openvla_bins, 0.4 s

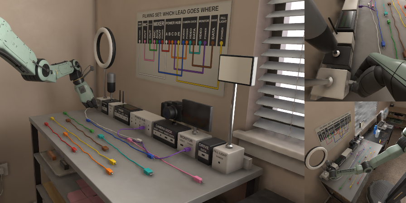R -342 19 1604, 22 59 78, 34 70 -63, 0, tips 18 43 149, 21 70 150, 8 52 79, -14 50 70. Base. Camera 1217, 3 -98 -22

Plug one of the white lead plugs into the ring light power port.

129 126 128 128 128 128 0 126 117 131 126 137 131 128 128 129 128 128 129 128 128 128
